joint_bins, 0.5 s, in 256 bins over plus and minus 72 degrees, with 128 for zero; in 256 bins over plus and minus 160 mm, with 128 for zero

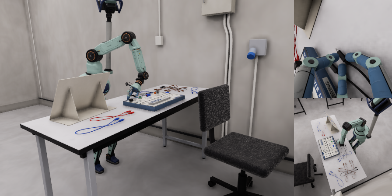R joints -22 55 105 -61 56 -14, 401 -10 766, 0 -74 -67, -1 67 -74, 16, tips 0 -18 147, 15 6 146, -14 6 145. Torso joints 277. Base. Camera 1602 -1239 1174, -62 75 -23, 78 63 -3

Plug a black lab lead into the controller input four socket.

128 130 127 127 128 129 39 128 128 128 128 131 129 127 130 130 128 128 128 128
